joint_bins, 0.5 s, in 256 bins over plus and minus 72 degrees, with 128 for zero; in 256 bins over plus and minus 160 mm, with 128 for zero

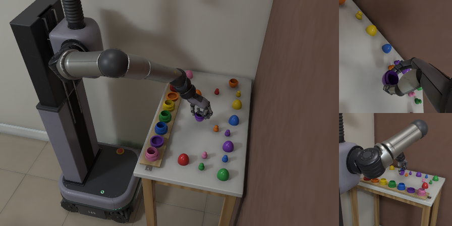R joints 122 26 40 103 -113 -44 94, 560 -75 889, 0 0 -100, 100 -7 0, 36, tips 13 13 105, 20 62 106, 5 62 105, -9 34 51. Torso joints 740. Base. Camera 646 -998 1796, -16 70 -70, 97 23 0

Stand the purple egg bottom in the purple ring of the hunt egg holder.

154 166 102 166 106 126 124 67 127 129 128 128 128 128 128 128 128 128 128 126 128 128 128 128
